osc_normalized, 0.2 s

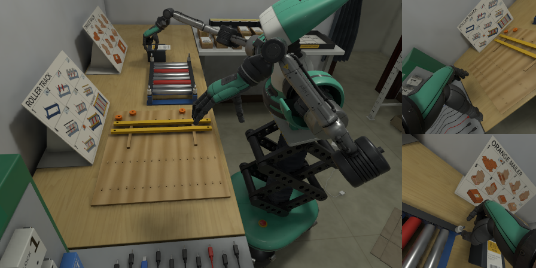R 640 -595 123, 0 -1 -100, 99 -12 0, 16, tips 15 25 124, 15 68 126, 6 44 74, -10 40 66, -21 39 60. L 419 344 302, 0 1 -100, -99 16 0, 96, tips 15 12 123, 21 -106 124, 4 -106 125, -13 -107 122, -28 -104 102. Base. Camera 550 924 710, -11 -78 -62, -99 11 4

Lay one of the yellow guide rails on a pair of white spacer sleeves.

[-0.020, 0.247, 0.063, 0.001, -0.002, 0.184, 0.66, 0.000, 0.000, 0.000, 0.000, 0.000, 0.000, 0.000, 0.000, 0.000, 0.000, 0.000, 0.000, 0.000, 0.000, 0.000, 0.000, 0.000, 0.000, 0.000, 0.000, 0.000, -1.00, 0.000, 0.000, 0.000, 0.000, 0.000, 0.000, 0.000, 0.000, 0.000, 0.000, 0.000, 0.000, 0.000, 0.000, 0.000, 0.000, 0.000, 0.000]
